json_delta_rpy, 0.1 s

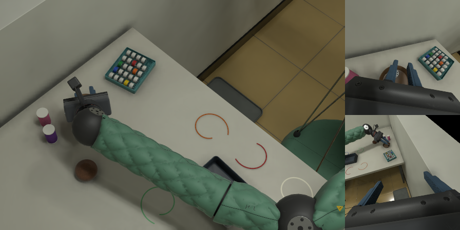R 495 -497 309, 70 30 -64, 45 -89 8, 110. L 945 -143 55, 2 -83 -56, -100 -2 0, 25. Camera 924 560 1135, -16 -47 -87, -97 22 5

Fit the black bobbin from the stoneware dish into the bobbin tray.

{"left": {"position": {"x": 3.7, "y": 3.0, "z": -3.8}, "rotation": {"roll": 0.1, "pitch": 0.1, "yaw": 1.5}}}
